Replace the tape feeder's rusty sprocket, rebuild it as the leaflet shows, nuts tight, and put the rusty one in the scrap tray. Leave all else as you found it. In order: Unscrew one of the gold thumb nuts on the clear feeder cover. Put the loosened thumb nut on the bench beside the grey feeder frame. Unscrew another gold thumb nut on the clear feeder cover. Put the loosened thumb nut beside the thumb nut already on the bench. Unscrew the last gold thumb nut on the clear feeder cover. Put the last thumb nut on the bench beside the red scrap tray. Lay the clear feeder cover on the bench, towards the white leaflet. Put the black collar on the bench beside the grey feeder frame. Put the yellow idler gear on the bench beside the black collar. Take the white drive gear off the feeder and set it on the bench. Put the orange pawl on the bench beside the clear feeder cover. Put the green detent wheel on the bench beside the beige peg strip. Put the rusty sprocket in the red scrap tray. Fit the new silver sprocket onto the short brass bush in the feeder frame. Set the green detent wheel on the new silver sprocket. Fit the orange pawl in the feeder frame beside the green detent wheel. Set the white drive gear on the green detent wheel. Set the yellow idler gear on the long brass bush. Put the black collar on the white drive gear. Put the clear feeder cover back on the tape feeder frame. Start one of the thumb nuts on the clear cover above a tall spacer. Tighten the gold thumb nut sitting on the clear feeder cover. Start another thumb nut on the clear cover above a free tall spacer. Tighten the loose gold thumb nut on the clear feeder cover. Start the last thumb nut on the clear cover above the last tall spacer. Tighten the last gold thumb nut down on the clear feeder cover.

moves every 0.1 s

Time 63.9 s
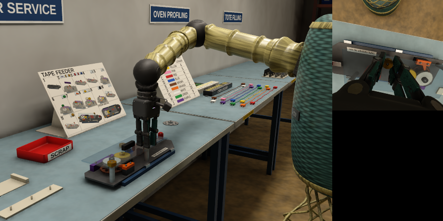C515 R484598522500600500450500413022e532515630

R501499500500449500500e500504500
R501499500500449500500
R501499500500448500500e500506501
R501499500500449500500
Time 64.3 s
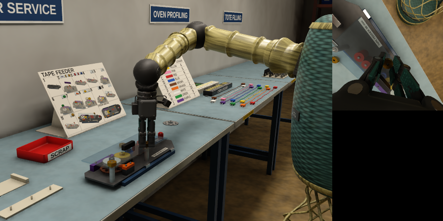C515 R484598522500600500525500403022e532517631

R501499500500449500500
R501499500500449500504e500503500
R501499500500449500500
R501499500500449500500e501504502
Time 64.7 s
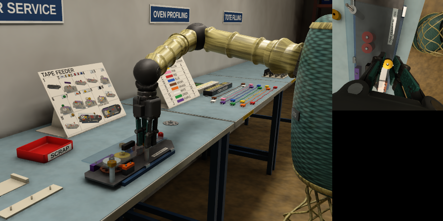C515 R484598522500600500586500449022e532518631

R501499500500449500500
R501499500500449500500
R501499500500449500500e500505501
R501499500500449500500
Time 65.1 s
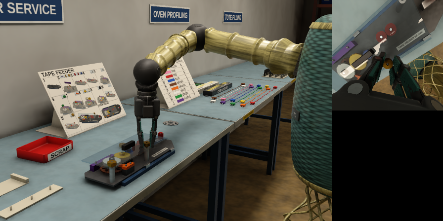C515 R485598522500600500597500523022e533520632

R501499500500448500500
R501499500500449500500e500503500
R501499500500449500500
R501499500500449500500
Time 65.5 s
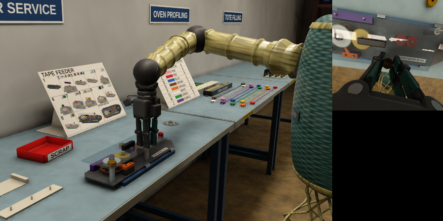C515 R485598522500600500553500585022e532521632

R501499500500449500500e499503499
R501499500500449500500
R501499500500449500500
R501499500500449500500e500503500
